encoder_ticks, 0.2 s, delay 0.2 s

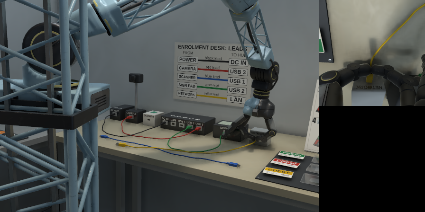R joints 70 59 29 86 -29 42 -105, 554 -575 32, 7 5 -100, 27 96 7, 0, tips 0 -13 158, 30 115 165, 0 8 160, -30 114 166. Torso joints 548. Camera -801 -481 419, 96 21 -19, 21 -98 2
2844,2719,2378,3028,1713,2528,849,0,0,-13,158,30,115,165,0,8,160,-30,114,166,548

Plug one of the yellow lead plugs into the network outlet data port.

2834,2729,2379,3004,1715,2538,849,1,0,6,145,30,103,173,0,-20,138,-30,106,171,548
